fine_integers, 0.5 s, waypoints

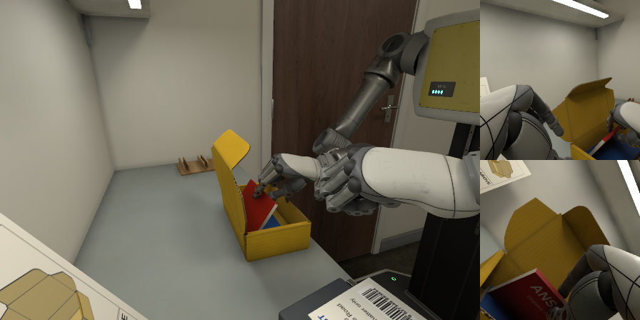R 692 -19 85, 61 -38 -70, 74 -3 67, 0, tips 16 37 134, 18 59 136, 7 49 67, -11 47 60. L 662 189 172, 6 -66 -75, -83 38 -40, 18, tips 15 -27 134, 16 -75 135, 7 -47 80, -11 -44 71. Base. Camera 892 441 343, -30 -90 -32, -95 32 -2
69242,-1922,8509,18182,15101,3197,34,1639,3748,13417,1755,5937,13586,677,4869,6741,-1076,4688,6035,66163,18948,17204,13070,-23570,9428,1835,1461,-2660,13428,1635,-7514,13541,712,-4715,7983,-1054,-4362,7112,0,0,0

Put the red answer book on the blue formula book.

68638,-1865,6848,19629,17519,881,782,1533,3206,13413,1658,6857,13523,678,4869,6942,-1076,4588,6234,66164,18957,17204,13078,-23579,9415,1823,1470,-2614,13425,1595,-7504,13522,708,-4718,7994,-1056,-4360,7081,-5,3,1
